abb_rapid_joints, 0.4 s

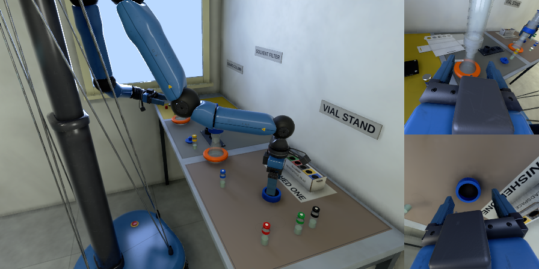R joints 48 18 66 0 -84 -164, 392 -556 856, 0 0 -100, 90 44 0, 90. L joints 47 -1 72 77 -95 -110, 435 275 939, 61 -77 -18, -79 -62 0, 76. Torso joints 816. Base. Camera -238 -962 1419, 54 71 -46, 79 -61 -2
T_ROB_R: MoveAbsJ [47.5,18.5,65.9,0.0,-84.5,-163.8], vmax, fine, tool0;
T_ROB_R: g_MoveTo 90.4;
T_ROB_L: MoveAbsJ [46.6,-0.9,72.0,77.4,-94.6,-110.3], vmax, fine, tool0;
T_ROB_L: g_MoveTo 76.3;
Set_torso [815.7];
Set_base [0.0,0.0,0.0];

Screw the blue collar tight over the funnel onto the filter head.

T_ROB_R: MoveAbsJ [48.3,18.8,60.3,0.0,-79.2,-164.5], vmax, fine, tool0;
T_ROB_L: MoveAbsJ [36.2,-0.5,69.5,81.0,-84.6,-110.6], vmax, fine, tool0;
Set_base [0.1,0.0,0.0];
